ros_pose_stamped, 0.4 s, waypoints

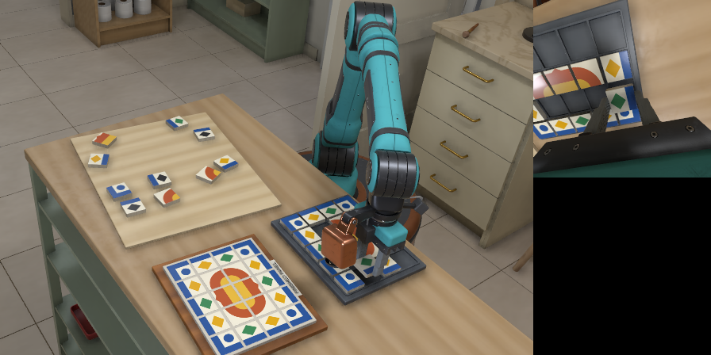R 643 520 914, 0 0 -100, 22 98 0, 44. Camera 1524 989 1824, -60 -53 -60, -71 70 9
pose: {position: {x: 0.6428, y: 0.5198, z: 0.9143}, orientation: {x: 0.108, y: 0.994, z: -0.001, w: 0.002}}
gripper: {position: 0.0439}

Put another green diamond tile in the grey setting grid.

pose: {position: {x: 0.6422, y: 0.5230, z: 0.9133}, orientation: {x: 0.108, y: 0.994, z: 0.000, w: 0.002}}
gripper: {position: 0.0349}
